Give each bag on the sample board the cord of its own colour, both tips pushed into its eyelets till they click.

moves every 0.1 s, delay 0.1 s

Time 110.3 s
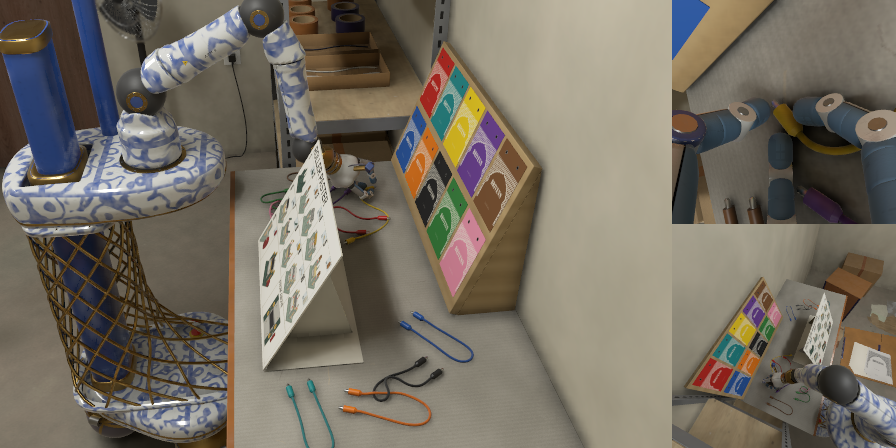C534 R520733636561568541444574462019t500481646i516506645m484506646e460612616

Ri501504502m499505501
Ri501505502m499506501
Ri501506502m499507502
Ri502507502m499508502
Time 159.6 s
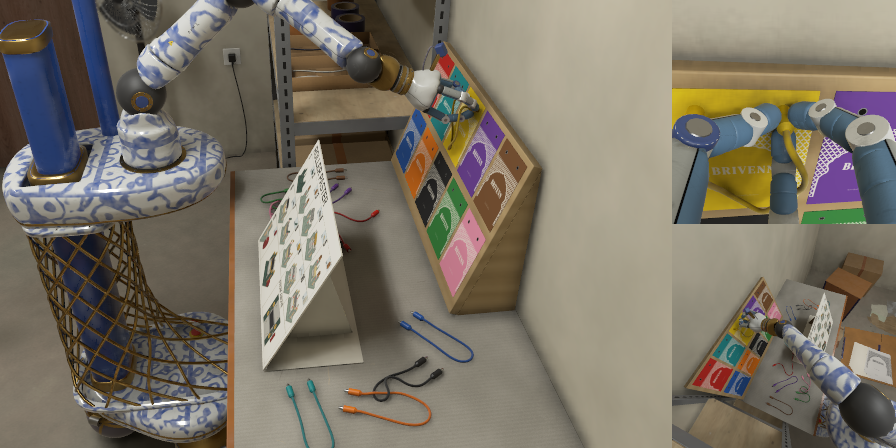C534 R573654590592539501486537408008t500489646i511506646m489506647e449599624

R494497500t500498499i501501499m498501499
R485492501t500497500i503502500m497502500
R474489501502499501500i503502500m497502500
R464491503507498505500t500497501m497502501
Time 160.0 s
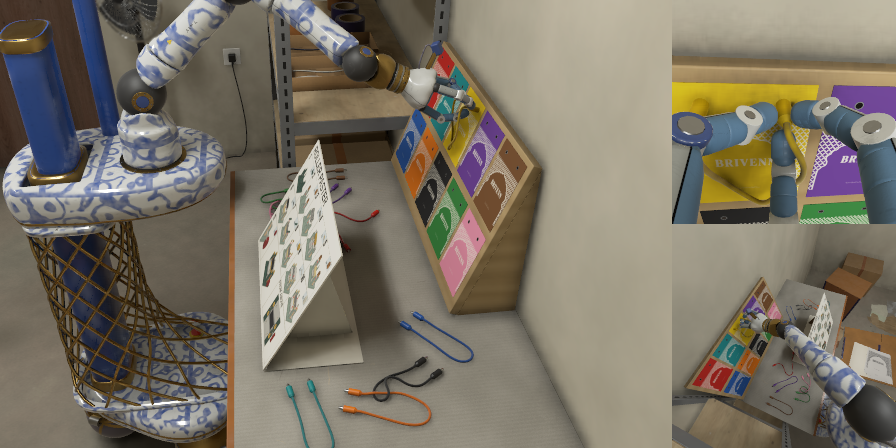C534 R569653590592538501486537408013t500486645i513507646m487507646e446596625

R458498505512497509500t500497501e471476490
R460516506513496514500i501501501e481485491
R467534508512495518500m499501500
R473544508509495520500
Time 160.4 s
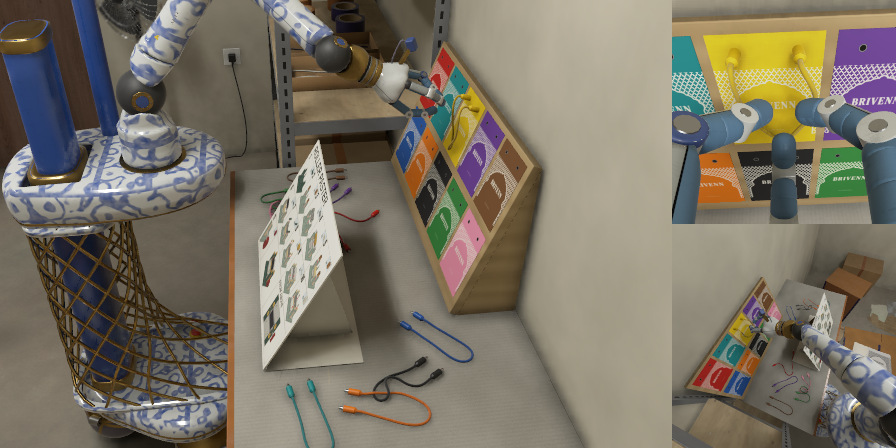C534 R552654592587548511484548413020t500482646i516509646m485509647e435587621

R474547508507495521500t500499500
R475549509506496521500
R476549509505496521500
R476548509504496522500e522519507
